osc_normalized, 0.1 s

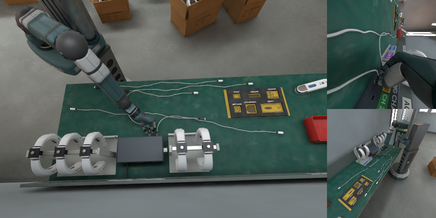R 129 622 35, 55 45 -70, -63 78 0, 7, tips 15 31 125, 15 62 126, 7 44 74. Base. Camera 230 823 989, -26 -21 -94, -56 83 -3

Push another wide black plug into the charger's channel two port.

[-0.003, -0.006, 0.006, 0.000, 0.000, 0.000, 0.85, 0.000, 0.000, 0.000, 0.000, 0.000, 0.000, 0.000, 0.000, 0.000, 0.000, 0.000, 0.000]
